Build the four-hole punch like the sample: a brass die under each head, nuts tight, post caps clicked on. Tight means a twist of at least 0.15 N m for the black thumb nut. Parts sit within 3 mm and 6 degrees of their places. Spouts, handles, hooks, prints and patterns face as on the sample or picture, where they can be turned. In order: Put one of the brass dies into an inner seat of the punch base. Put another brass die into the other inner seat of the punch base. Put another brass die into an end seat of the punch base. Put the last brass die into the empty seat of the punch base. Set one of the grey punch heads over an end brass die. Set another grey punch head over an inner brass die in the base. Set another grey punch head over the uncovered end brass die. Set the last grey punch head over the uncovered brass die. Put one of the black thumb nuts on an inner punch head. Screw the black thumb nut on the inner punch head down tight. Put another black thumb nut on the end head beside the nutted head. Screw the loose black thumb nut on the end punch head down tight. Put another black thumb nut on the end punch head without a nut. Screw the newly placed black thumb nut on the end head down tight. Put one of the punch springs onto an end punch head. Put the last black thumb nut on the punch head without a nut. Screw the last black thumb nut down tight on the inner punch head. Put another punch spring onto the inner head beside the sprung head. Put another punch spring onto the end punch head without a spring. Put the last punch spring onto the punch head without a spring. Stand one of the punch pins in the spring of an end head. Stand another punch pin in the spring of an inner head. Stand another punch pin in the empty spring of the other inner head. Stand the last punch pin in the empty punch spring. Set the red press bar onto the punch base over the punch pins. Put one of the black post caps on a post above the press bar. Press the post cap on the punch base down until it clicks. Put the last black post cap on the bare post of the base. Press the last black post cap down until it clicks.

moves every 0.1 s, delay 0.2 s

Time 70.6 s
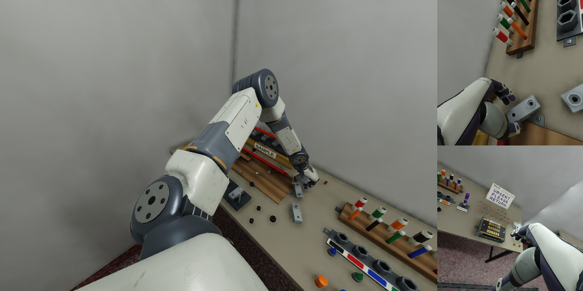C536 R615543141500600500592500539096t515488623i521606624m504606625r487607622l472604602e554559097 L598640362493598521401490513039t515480625i524427626m506426625r490459566l478461560e525528349 E567536

Lt500495500i500506500m500505500
Lt500495500i500506500m500505500
Lt500495500i500507500m500505500
Lt500495500i500507500m500506500
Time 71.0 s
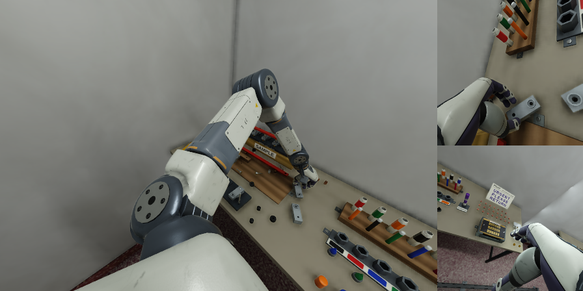C536 R615543141500600500592500539096t515488623i521606624m504606625r487607622l472604602e554559097 L598640362493598521401490513024t515473625i524435626m506433626r490459566l478461560e525528349 E567536

Lt500495500i500507500m500505500
Lt500495500i499507500m500506500
Lt500495500i499507500m500506500
Lt500495500i500506500m500506500
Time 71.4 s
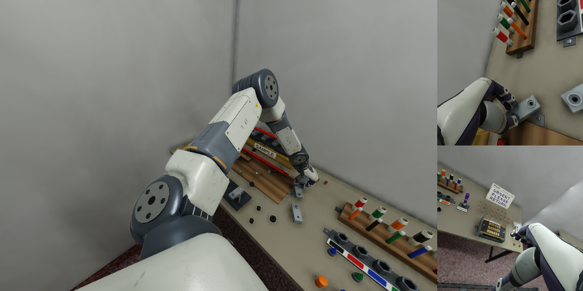C536 R615543141500600500592500539096t515488623i521606624m504606625r487607622l472604602e554559097 L598640362493598521401490513010t515467625i524443626m506440626r490459566l478461560e525528349 E567536

Lt500495500m500506500
Lt500495500m500506500
Lt500494499
Lt500494498i499503498m500503498l501500499
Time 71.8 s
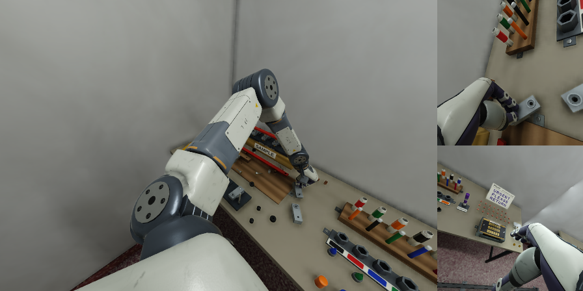C536 R615543141500600500592500539096t515488623i521606624m504606625r487607622l472604602e554559097 L598640362493598521401490513000t515461625i524449626m506448626r490459566l478461560e525528349 E567536

Lt500490496i498505497m499504497r500500498l501499498
Lt501487495i498507497m499506496r500500497l501500497
Lt501491497i499505498m500504498r500500498l501500498
Lt501498499i500499500m500498500
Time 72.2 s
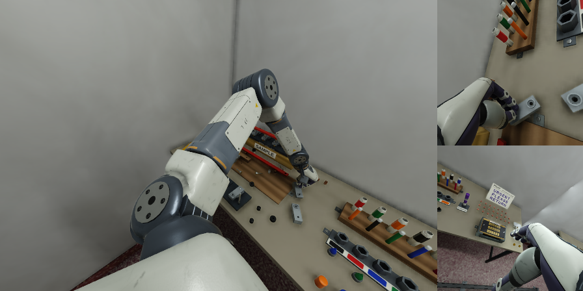C536 R615543141500600500592500539096t515488623i521606624m504606625r487607622l472604602e554559097 L598640362493598521401490513000t515457624i524450625m506450625r490459564l479461558e525528349 E567536

Lt500512501i501487502m501486501r500500501l500500501
Lt500522501i501480501m501477501r500500502l500500502
Lt500523501i500480500m500479501
Li499486499r500500502l500500502
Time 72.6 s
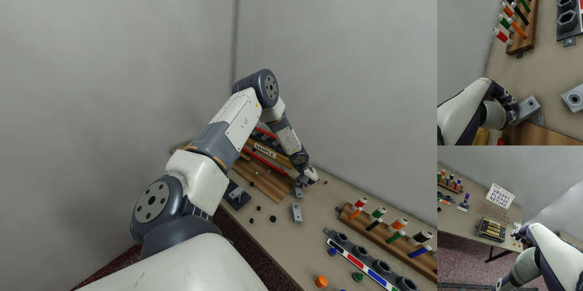C536 R615543141500600500592500539096t515488623i521606624m504606625r487607622l472604602e554559097 L598640362493598521401490513014t515467624i525439627m507437625r490460564l479461558e525528349 E567536

Ll500500501
hold
hold
hold
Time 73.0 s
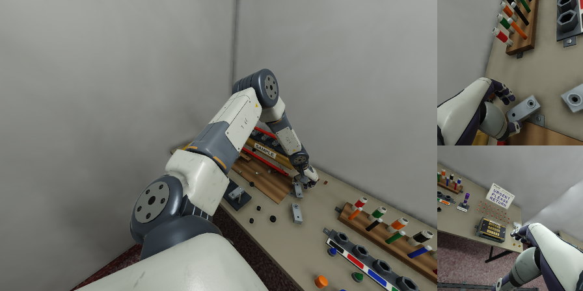C536 R615543141500600500592500539096t515488623i521606624m504606625r487607622l472604602e554559097 L598640362493598521401490513042t515482624i524425626m506425626r490460566l479461560e525528349 E567536

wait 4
L500499500
L500493500
L500486500
L500481500
L500481500e497485495
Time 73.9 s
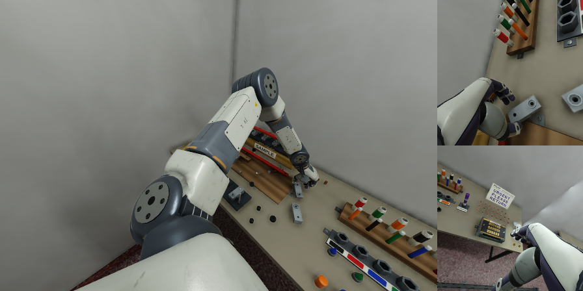C536 R615543141500600500592500539096t515488623i521606624m504606625r487607622l472604602e554559097 L598637362493598521401490513042t515482624i524425626m506425626r490460566l479461560e524527349 E567536

L500488500e500488494
Le500495497
L500500500500500500500
L500500500
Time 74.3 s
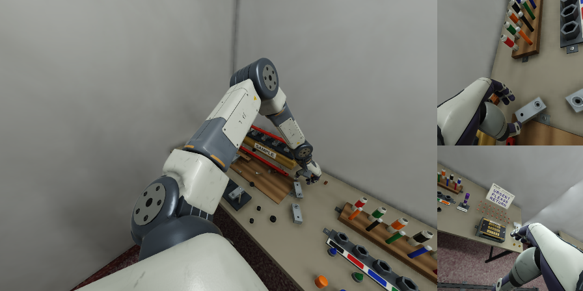C536 R615543141500600500592500539096t515488623i521606624m504606625r487607622l472604602e555559097 L598632362493598521401490513042t515482624i524425626m506425626r490460566l479461560e523522348 E567536

hold
hold
L500493498
L498487495
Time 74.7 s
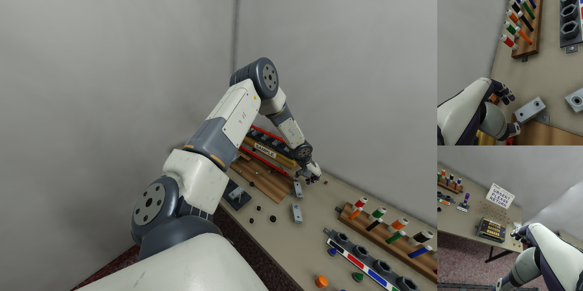C536 R615543141500600500592500539096t515488623i521606624m504606625r487607622l472604602e555558097 L598632362493598521401491513042t515482624i524425626m506425626r490460566l479461560e523522347 E567536

L492487482498501499500e491486498
L484493468495502499500e488485498
L479497460493503498500
L479501458492504498500
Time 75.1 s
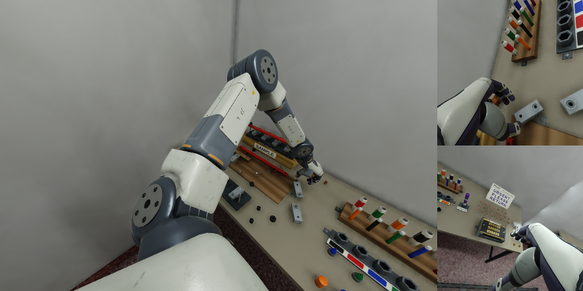C536 R615543141500600500592500539096t515488623i521606624m504606625r487607622l472604602e554559097 L595628354495598518401492515042t515482624i524425626m506425626r490460566l479461560e520517346 E567536

L481506458491504498500
L482510461491504498500e493503506
L484516469493503498500e495511510
L488522476494502499500e498519513
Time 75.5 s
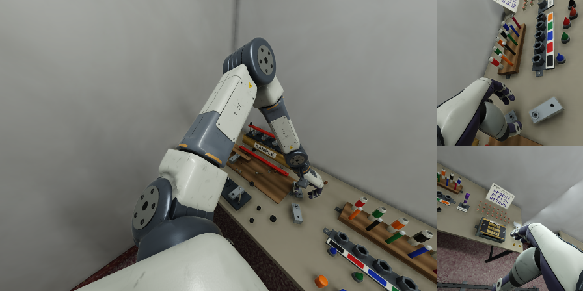C536 R615543141500600500592500539096t515488623i521606624m504606625r487607622l472604602e555558097 L587629337499600506402497521042t515482624i524425626m506425626r490460566l479461560e518514345 E567536

L492523485496501499500e500521512
L497517493498501499500
L499510498499501500500
hold
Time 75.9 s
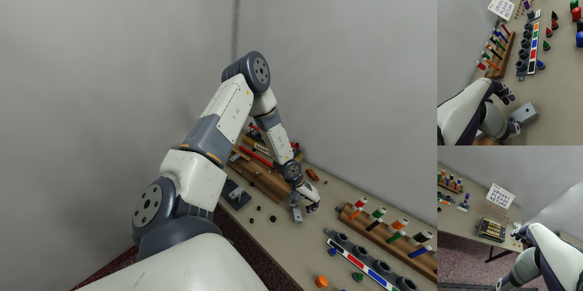C536 R615543141500600500592500539096t515488623i521606624m504606625r487607622l472604602e555559096 L583638330500600501403500523042t515482624i524425626m506425626r490460566l479461560e518521349 E567536

hold
hold
hold
L501506501
L501513501
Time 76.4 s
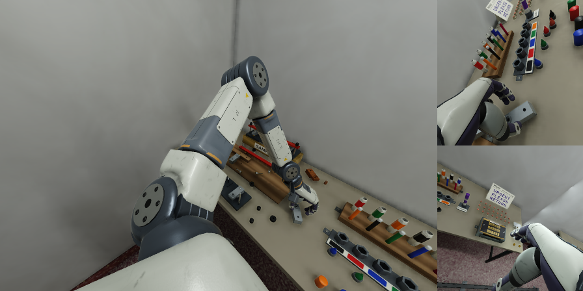C536 R615543141500600500592500539096t515488623i521606624m504606625r487607622l472604602e555559097 L583639330500600500403500524042t515482624i524425626m506425626r490460566l479461560e518522350 E567536

L500516501e502516506
L500515501t500494500i500506500m500506500e500516507
L500512501
L500508500t500494500i500506500m500506500
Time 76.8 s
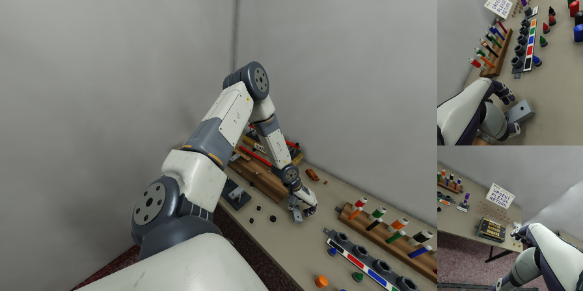C536 R615543141500600500592500539096t515488623i521606624m504606625r487607622l472604602e554558097 L583644330500600500403500524042t515481624i524425626m506425626r490460566l479461560e518527352 E567536

L500504500t500495500i500506500m500506500
L500502500500499500500t500496500i500506500m500506500
Lt499500500i500501500m500502500
Lt500491498i499504499m500504498r500500499l500500499
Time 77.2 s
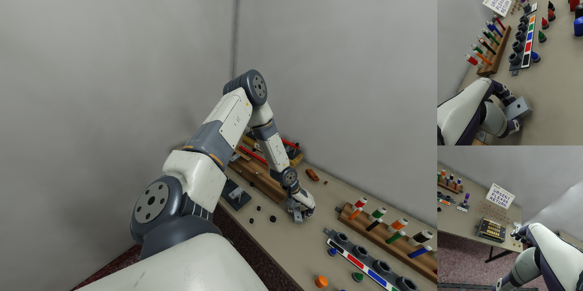C536 R615543141500600500592500539096t515488623i521606624m504606625r487607622l472604602e554559097 L583647330500600500403500524028t515475625i524433626m506433626r490460566l479461560e519530353 E567536

Lt502482495i499508497m500508496r500500497l501500497
Lt502476492i498511496m500511495
Lr500500497l501499497
L500496500t502477493i498512497m499512496r500500497l501500497
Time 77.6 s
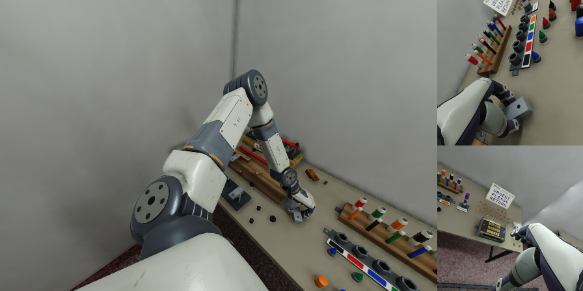C536 R615543141500600500592500539096t515488623i521606624m504606625r487607622l472604602e554559097 L583647330500600500403500523025t515474624i524434625m507434625r490460564l479461558e519530353 E567536

L500488500i499512497l500500498
L497477503500496500500r500500497l500500498
L490468509500490500500
L484467516500485500500r500499497l500499498e479467493
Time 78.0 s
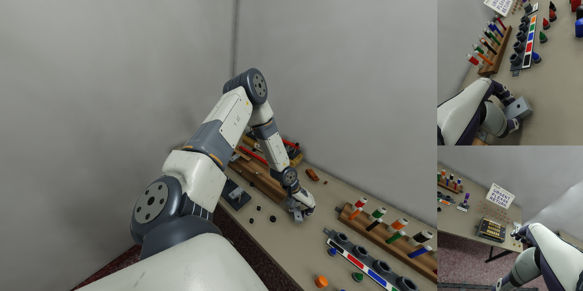C536 R615543141500600500592500539096t515488623i521606624m504606625r487607622l472604602e554559096 L583644330500600500403500523025t515473624i524434625m506434626r490460561l479461555e518525351 E567536

L479474521500482500500
L477484523500481500500e477482498
L477490523500481500500r500499498l500499498e479487500
L479493521500481500500e481491501
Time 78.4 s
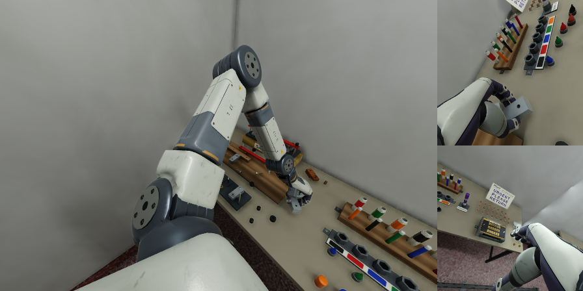C536 R615543141500600500592500539096t515488623i521606624m504606625r487607622l472604602e555559097 L576632337500600500400500501025t515474624i524434625m506434626r490459558l479460553e509514350 E567536

L480494520500481500500e483493501
L480495519500480501500r499499499l500499500e482495502
L480495517500480501500e481498503
L481496516500481500500e483499503
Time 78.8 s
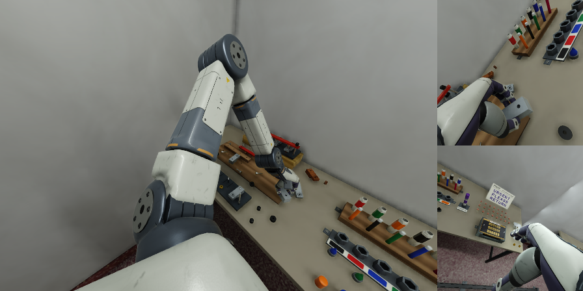C536 R615543141500600500592500539096t515488623i521606624m504606625r487607622l472604602e554559097 L567629346501600500404501473025t515474624i524434625m506434626r490458556l478459551e500511351 E567536

L481497516500481500500e483501503
L482498516501480500500e485501503
L482498514500480501500e489500501
L482498514500481501500e493497499
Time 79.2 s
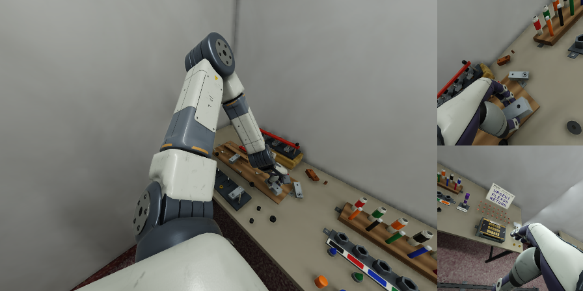C536 R615543141500600500592500539096t515488623i521606624m504606625r487607622l472604602e555559097 L559628353501600500415500447025t515474624i524434625m506434626r490457556l478458551e492511352 E567536

L482498514500481500500e496496498
L482498513501480500500e497497498
L482498513500480500500e497497498
L482499512500481500500
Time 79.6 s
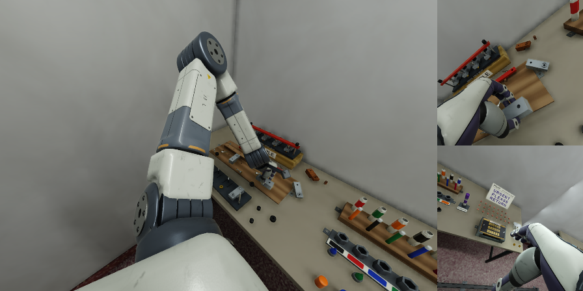C536 R615543141500600500592500539096t515488623i521606624m504606625r487607622l472604602e554559097 L552627359501600500433500425025t515474624i524434625m506434626r490457556l478458551e490510352 E567536

L481499512500481501500
L481499512500481501500e493501501
L481499512500480500500e485507505
L480500512500480500500
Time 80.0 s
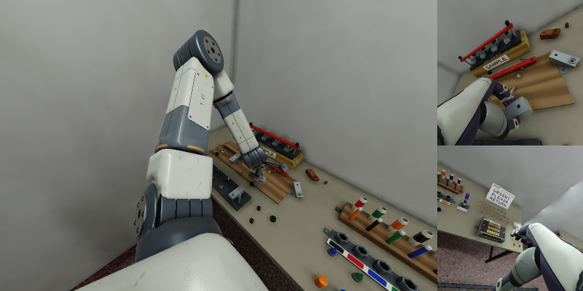C536 R615543141500600500592500539096t515488623i521606624m504606625r487607622l472604602e555559097 L544627364500600500457500410025t515474624i524434625m506434626r490457556l478458551e487510352 E567536

L479500511500481500500
L479499511500481500500
L479499511500480500500
L479499511500480501500e498499499
